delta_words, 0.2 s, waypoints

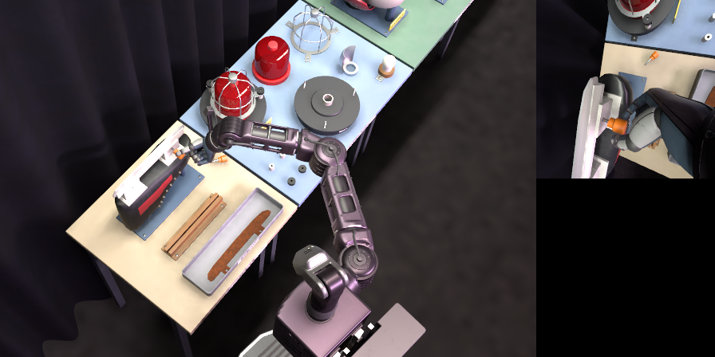R -173 1681 925, -92 33 -23, 25 91 34, 19, tips 13 17 105, 13 62 106, 5 36 61, -9 34 55, -18 33 49. Base. Camera 1922, 4 89 45, 100 -4 0

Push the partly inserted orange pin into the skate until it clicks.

R right 12 up 7 near 14 tipaway 1 cw 5 tipleft 2 close 1t500500500i500500500m500500501r500500501l500500500 B500500500
